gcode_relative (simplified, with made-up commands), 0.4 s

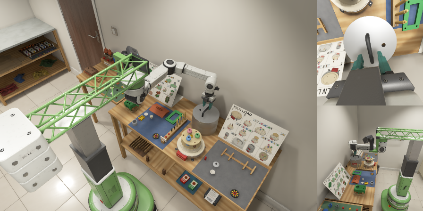R 786 -292 1048, -1 0 -100, 0 100 0, 44. Base. Camera -358 -868 2305, 51 49 -71, 66 -75 -4

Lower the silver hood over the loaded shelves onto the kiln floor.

G91 G1 X0.3 Y0.0 Z-4.6 A-0.1 B0.0 C-0.3 S43.8
